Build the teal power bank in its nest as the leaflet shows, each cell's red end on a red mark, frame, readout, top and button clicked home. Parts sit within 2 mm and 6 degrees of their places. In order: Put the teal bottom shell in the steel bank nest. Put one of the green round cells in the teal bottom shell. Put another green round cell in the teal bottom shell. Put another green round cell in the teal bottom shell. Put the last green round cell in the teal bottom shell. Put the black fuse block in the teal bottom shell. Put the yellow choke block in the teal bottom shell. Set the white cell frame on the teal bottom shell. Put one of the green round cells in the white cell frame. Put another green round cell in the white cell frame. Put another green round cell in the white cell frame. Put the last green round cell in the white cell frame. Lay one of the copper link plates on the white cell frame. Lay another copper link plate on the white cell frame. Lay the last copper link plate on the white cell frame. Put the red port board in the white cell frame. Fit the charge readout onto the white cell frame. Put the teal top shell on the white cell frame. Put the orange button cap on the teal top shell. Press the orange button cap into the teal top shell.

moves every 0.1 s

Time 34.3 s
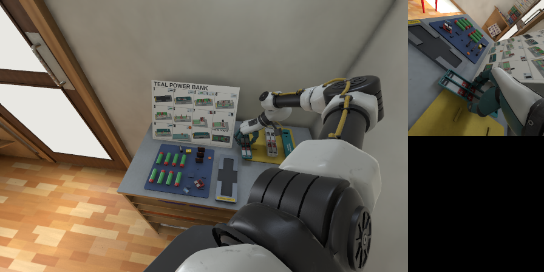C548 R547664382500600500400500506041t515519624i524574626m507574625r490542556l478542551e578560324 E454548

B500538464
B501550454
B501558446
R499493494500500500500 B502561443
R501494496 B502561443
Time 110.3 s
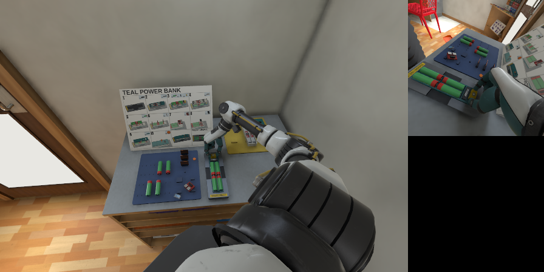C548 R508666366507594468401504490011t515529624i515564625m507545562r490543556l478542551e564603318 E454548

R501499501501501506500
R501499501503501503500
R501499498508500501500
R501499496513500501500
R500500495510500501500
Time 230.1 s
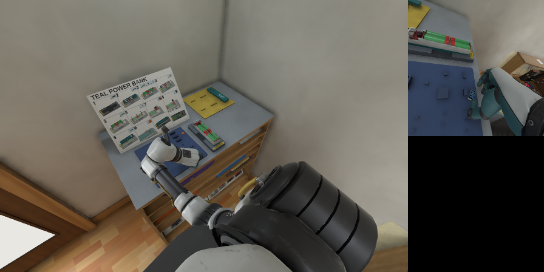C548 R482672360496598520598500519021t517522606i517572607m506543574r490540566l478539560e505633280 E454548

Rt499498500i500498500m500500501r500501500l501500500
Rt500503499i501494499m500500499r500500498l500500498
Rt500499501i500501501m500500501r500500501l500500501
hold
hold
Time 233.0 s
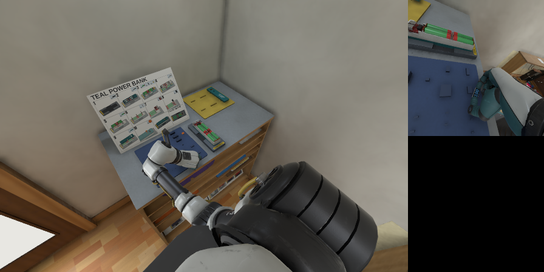C548 R481677361496598520598500519011t518528606i518564608m507543570r490540563l479539557e505632281 E454548

Rm500500497
R500493500m500500497r500500497
R500482501m500500497r500500497l500500498
R501470508500497500500
R503461520500494500500m500500497r500501497l500500498
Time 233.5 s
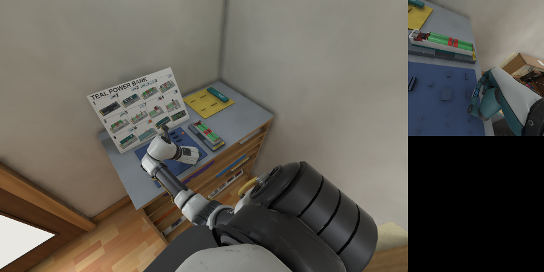C548 R482670363495598520598501522011t518528607i518564608m507543566r490540559l479540553e505632282 E454548

R506463536500490500500
R508471551501486500500
R510482561501483501500m500501498r499501499l500501499
R511490565501482501500
R511495566501482502500
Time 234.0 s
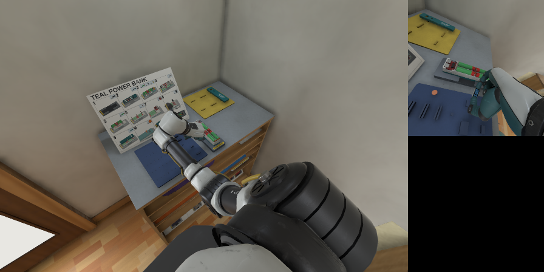C548 R486660391489598518589501546012t518528607i518564608m507544563r490542557l478541551e510627300 E454548

R511497563502482502500m500501500r500501499l500501499
R510498558502484502500
R508500550501486501500
R506505537501489501500
R504512522501493501500
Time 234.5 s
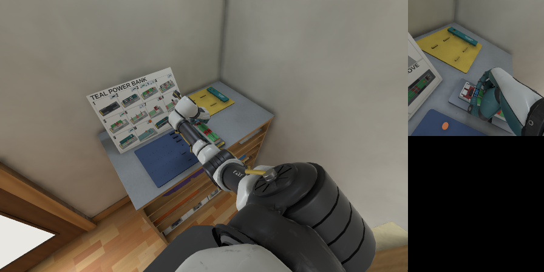C548 R489660414483597516576503564012t518528607i518564608m507545563r490543556l478542551e512616316 E454548

R502514509
R500507502501499500500
R499501499
hold
hold
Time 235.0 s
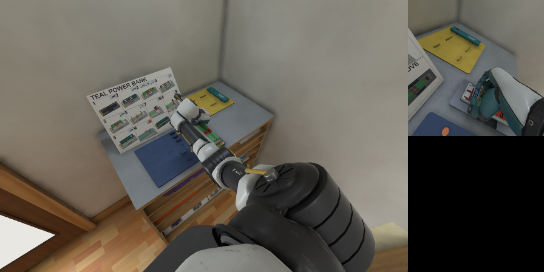C548 R490664417483597516574502567012t518528607i518564608m507545563r490543556l478542551e511615317 E454548

R501500499500501501500
R502501499
R502501499499501500500
R501501498499501500500
R500501498
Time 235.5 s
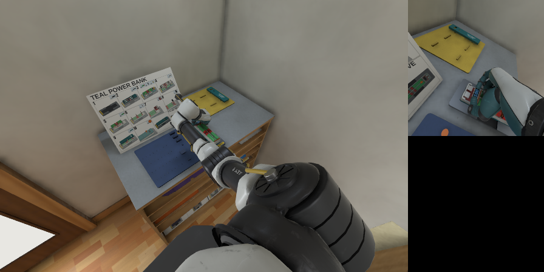C548 R490666417482597515576504565012t518528607i518564608m507545563r490543556l478542551e511615318 E454548

R500501498
hold
hold
R500501499
R500503499
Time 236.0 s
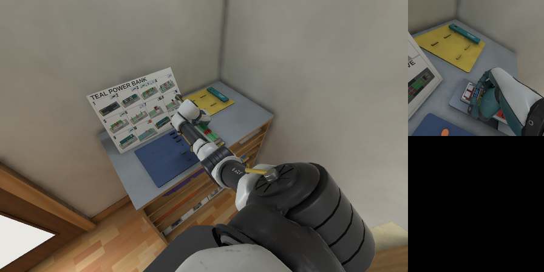C548 R490667418482597515576504565012t518528607i518564608m507545563r490543556l478542551e510615318 E454548

R500506498
R500508498
R500509498
R500510498
hold
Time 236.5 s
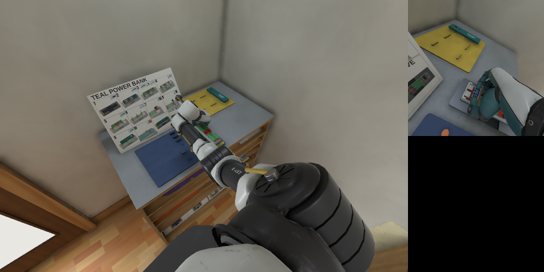C548 R490667419482597516575503566012t519527607i518564608m507545563r490543556l478542551e510614319 E454548

R500508498
R500505498
R500501498
R500498498
R500495498
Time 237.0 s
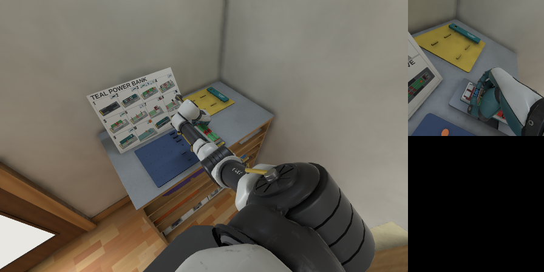C548 R490667417482597515576504565012t519527607i518564608m507545563r490543556l478542551e510615318 E454548

R500494498
hold
Rt500520489r500501500
hold
hold
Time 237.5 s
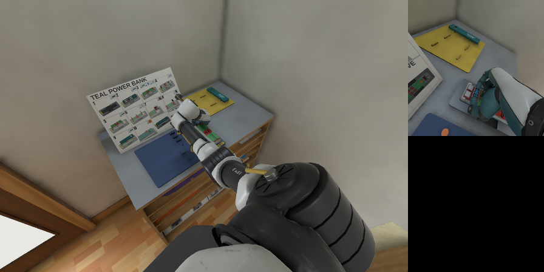C548 R490666417482597515576504565012t518528607i518564608m507545563r490543556l478542551e511615318 E454548

R500499499
R500499499
R500500499500499501500
R500500498
R500502498
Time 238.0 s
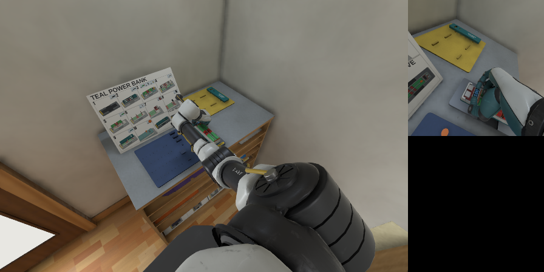C548 R490667417481597515575504566012t518528607i518564608m507545563r490543556l478542551e511615318 E454548

R500504498
R500506498
R500509498
R500510498
R500511498
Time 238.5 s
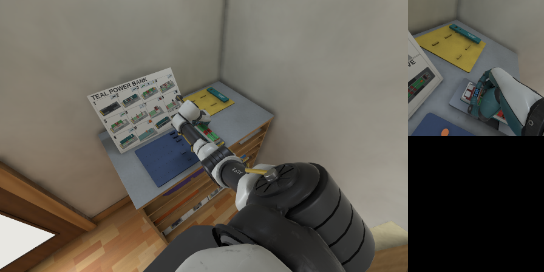C548 R490667419481597516575504566012t518528607i518564608m507545563r490543556l478542551e510615319 E454548

hold
hold
R500506498
R500502498
R500498498
R500495498
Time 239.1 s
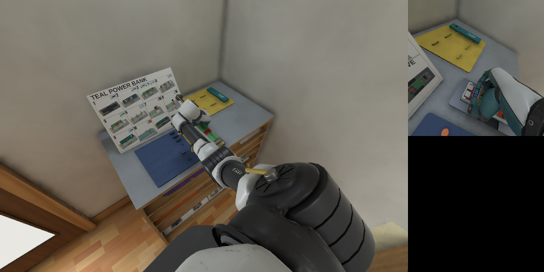C548 R490667418481597515575504566012t518528607i518564608m507545563r490543556l478542551e511615318 E454548

R500495498
hold
hold
hold
hold
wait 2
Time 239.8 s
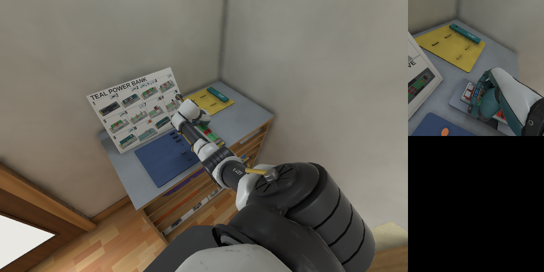C548 R490666417481597515575504566012t518528607i518564608m507545563r490543556l478542551e511615318 E454548

hold
R501497498
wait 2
R500498498
hold
R500499498
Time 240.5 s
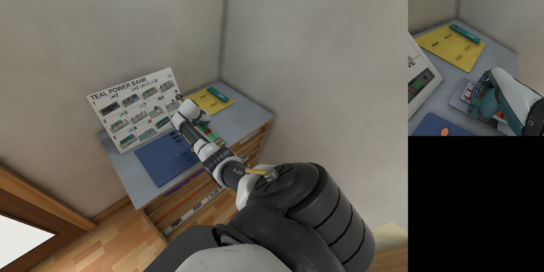C548 R490666417481597515575504566012t518528607i518564608m507545563r490543556l478542551e511615318 E454548

R500500498
R500501498
R500501498
R500501498
hold
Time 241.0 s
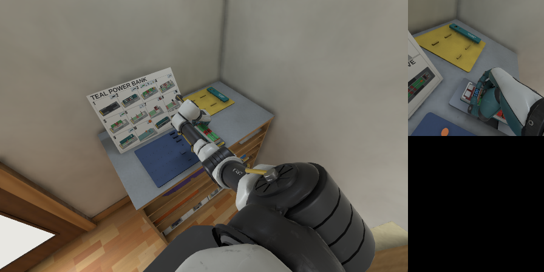C548 R490667417481597515575504566012t518528607i518564608m507545563r490543556l478542551e511615318 E454548

hold
Rt501515493i503485492
R501500498500500500500t500505498i501494498
Rt500499500i500501500
Rt499496500i499503500
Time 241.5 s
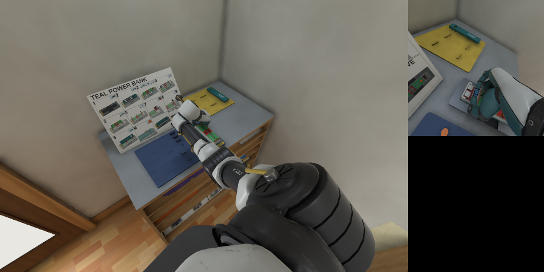C548 R490667417481597515575504566013t519527607i518565608m507545563r490543556l478542551e511615318 E454548

Rt499494500i499506500
Rt498493501i498508500m500499505r500498503l500498504
Rt499497500m500499506r500499503l500499503
Rt499500499i499506500m500500506r500498507l501498506
R500497499m500500506r500499503
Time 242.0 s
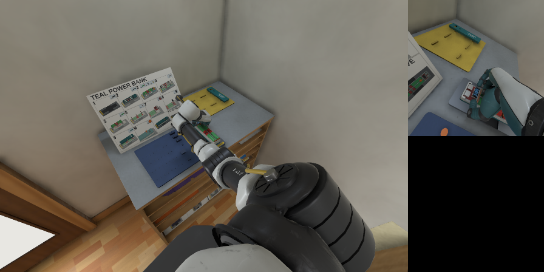C548 R490667417481597515575504566022t517521607i517572607m507544569r490542560l478540554e511615318 E454548

R500488498m500499505r500500502l500500503
R502476496500501500500r500500502l500500502
R510467489500502499500i500498500m500500502l500500502
R519466479499504499500i500497500
R528475469498506498500r500500502
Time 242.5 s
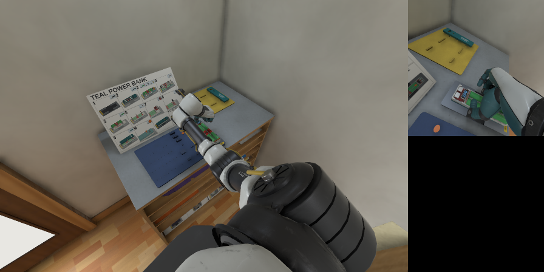C548 R496656412483597515578504563021t517522606i517572608m507544574r490541564l478540559e517618316 E454548

R534486464498507498500l501500501
R534495464498507498500
R531497467498507498500r500499501
R524499474498505499500r500499501
R517501481498504499500
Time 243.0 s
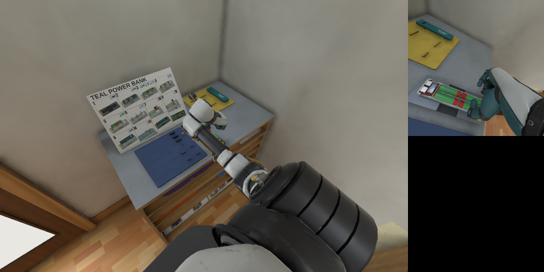C548 R510654397487598514584503554021t517522606i517572608m507544574r490540566l479539560e535623309 E454548

R509501489
hold
hold
hold
hold
hold
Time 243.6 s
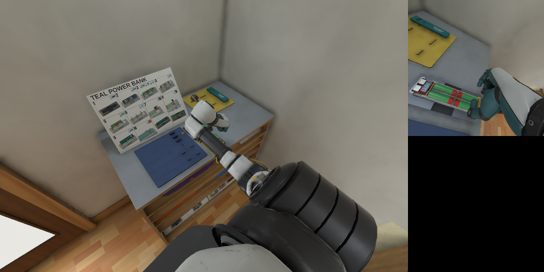C548 R512654395488598513585503553021t517522606i517572608m507544574r490540566l479539560e538623308 E454548

R500499500
hold
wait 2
Rt500500501i500501502m500500501
Rt501495509i500508511m499501512
Rt501483516i501521517m498511533
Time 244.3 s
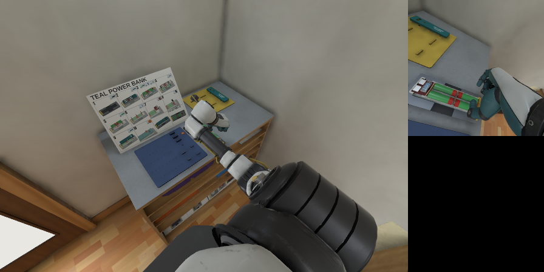C548 R512655396488598513585503553026t517520612i516577615m506544581r490540566l479539560e538623308 E454548

Rt501472516i504529514m499541547
Rt501471508i507523505m500554538
Rt498483501m502550518
Rt497492498i504503499m502528502
Rm501512499
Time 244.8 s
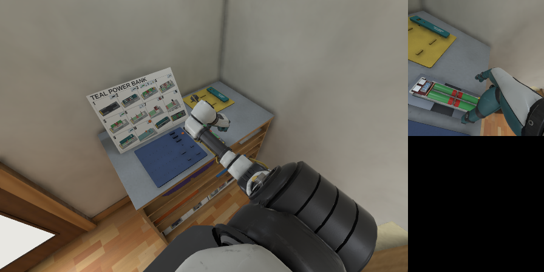C548 R512655396488598513585503553096t516489623i523601626m506603625r490540566l479539560e538623308 E454548

hold
hold
B500498502
B499494505
B498489509
B496485513
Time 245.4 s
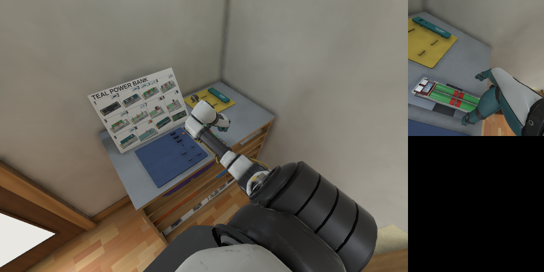C548 R512654396488598514585503553096t515488623i524602625m507606625r490540566l479539560e539623309 E454548

B496480517
B495476520
B494472523
B494469526
Ri500503499 B494465529
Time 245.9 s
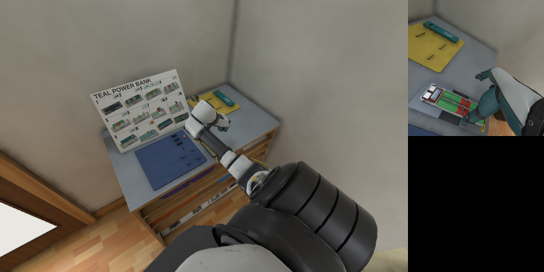C548 R512655396488598514585503553096t515488623i524603625m507606625r490540566l479539560e539623309 E454548

B493463532
B492460534
B492457536
B491455538
B491455539
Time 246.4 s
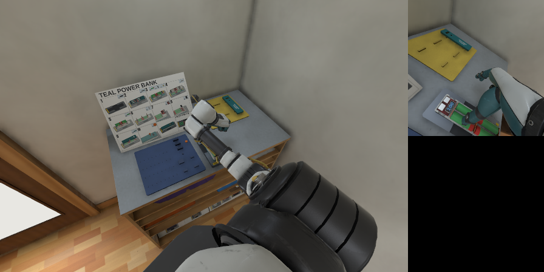C548 R512655396488598514585503553096t515488623i524605625m507606625r490540566l479539560e539623308 E454548

B491454539
B492453539
B493452541
B494450542
B491454538
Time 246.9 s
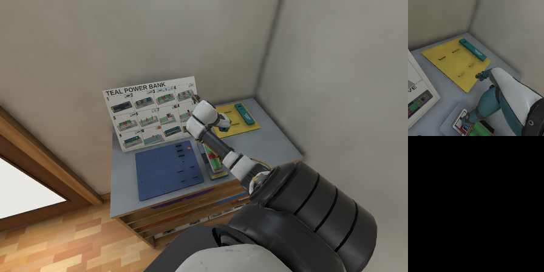C548 R514655394488598513585503553096t515488623i524605625m507606625r490540566l479539560e543623306 E454548

B490456537
B491458535
B492460534
B493463532
B494466530
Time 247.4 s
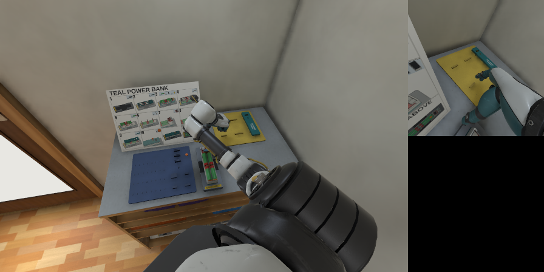C548 R511655395488598513585503553096t515488623i524605625m507606625r490540566l479539560e538623307 E454548

B494468527
B494471524
B495476520
B496480517
B496484513
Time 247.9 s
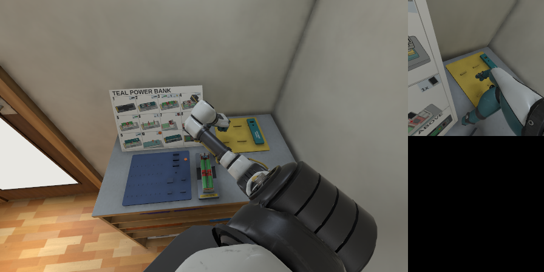C548 R511655395488598513585503553096t515488623i524605625m507606625r490540566l479539560e537623308 E454548

B497489509
B499493506
hold
hold
hold
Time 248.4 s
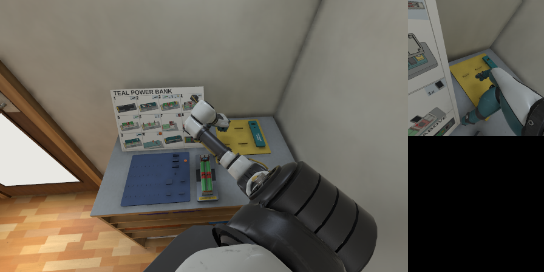C548 R511655395488598513585503553096t515488623i524605625m507606625r490540566l479539560e538623308 E454548

hold
hold
hold
R512497502499503499500t500504501i500497500m500497500
R526495504498507498500t500518502i500488501m500487501
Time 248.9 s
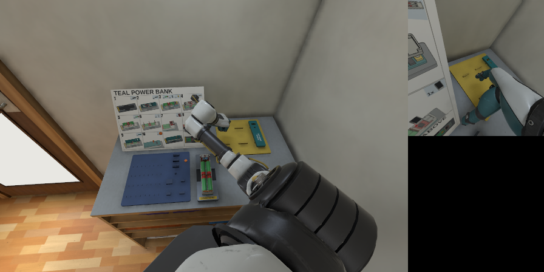C548 R513655396488598513585503552096t515488623i524604625m507605625r490540566l479539560e539622308 E454548

R543496507497511498500m500487500
R555497510496513497500t500514501m500488500
R566498512495516497500t500504500i500493499m500489500
R570497513495517497500t500504500i500492500m500495500
R571498513494518497500i500497500m500495500
